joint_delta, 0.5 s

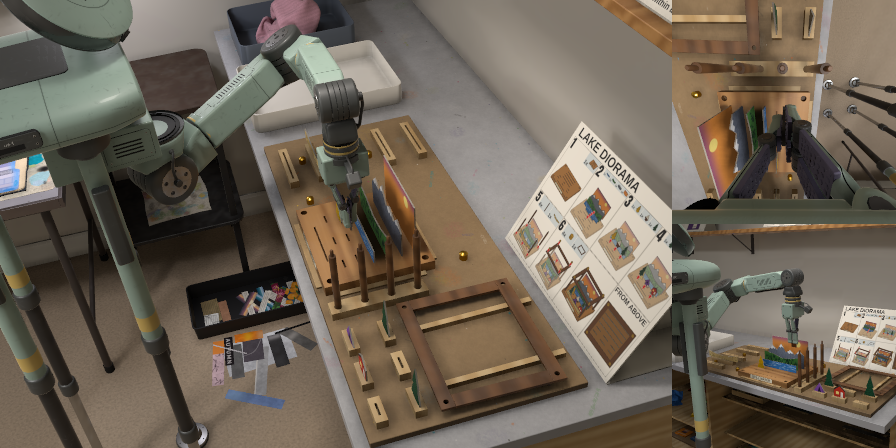R joints -19 111 69 113 62 99 -3, 517 -280 205, 0 -1 -100, -99 14 0, 2. Torso joints 616. Base. Camera 117 -1370 1126, 25 73 -63, 92 -39 -9

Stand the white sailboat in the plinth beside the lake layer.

R334413530617572480578498 B500500500
